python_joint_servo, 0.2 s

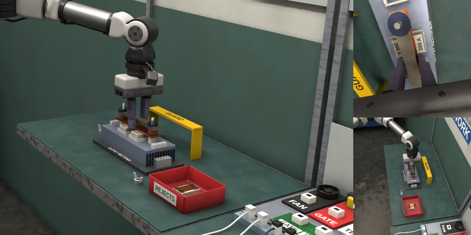R joints -44 101 98 97 80 81 34, 769 -34 863, 0 0 -100, -100 -8 0, 23. Torso joints 591. Camera 131 -1244 1310, 50 81 -30, 86 -51 5
arm.servo_j([-0.767, 1.768, 1.711, 1.687, 1.388, 1.416, 0.595])
arm.gripper.move(0.023)
torso.move(0.591)

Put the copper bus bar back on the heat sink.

arm.servo_j([-0.767, 1.768, 1.713, 1.688, 1.390, 1.414, 0.594])
arm.gripper.move(0.042)
